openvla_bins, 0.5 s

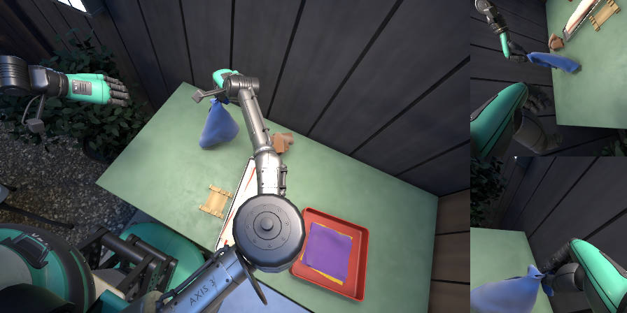R -49 -197 699, -10 28 95, -30 -92 24, 0, tips 14 40 125, 26 47 125, 5 51 127, -13 47 122, -28 49 109. L -372 -166 648, -6 -7 100, -100 -1 -6, 51, tips 15 -14 124, 21 -80 125, 4 -80 125, -13 -80 121, -27 -83 109. Base. Camera 1560, 5 -43 -90

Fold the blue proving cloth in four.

110 119 76 128 128 128 0 128 128 128 128 128 128 128 128 128 128 128 128 128 128 128 128 128 128 128 128 128 136 128 128 128 128 128 128 128 128 128 128 128 128 128 128 128 128 128 128
